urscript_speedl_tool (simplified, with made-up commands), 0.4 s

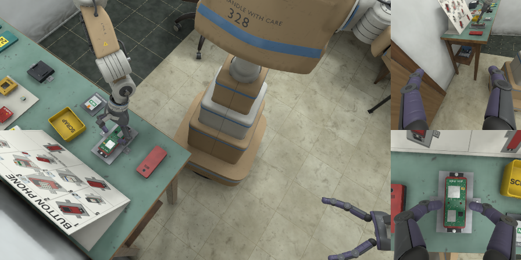R -228 905 368, -25 90 -36, -81 0 58, 47, tips 0 -32 130, 0 31 131. L 404 738 59, -89 45 7, 15 15 98, 126, tips 0 75 146, 0 -74 147. Base. Camera 951, 6 91 41, 100 -7 0

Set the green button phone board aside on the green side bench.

right: speedl(in_tool([-0.015, 0.001, 0.030, 0.00, 0.00, 0.00]), a=5)
right: rq_move(159)
right: set_thumb([0.000, 0.000, 0.000])
right: set_index([0.000, 0.000, 0.000])
left: speedl(in_tool([0.000, 0.000, 0.000, 0.00, 0.00, 0.00]), a=5)
left: rq_move(0)
left: set_thumb([0.000, 0.000, 0.000])
left: set_index([0.000, 0.000, 0.000])
set_base([0.000, 0.000, 0.000])
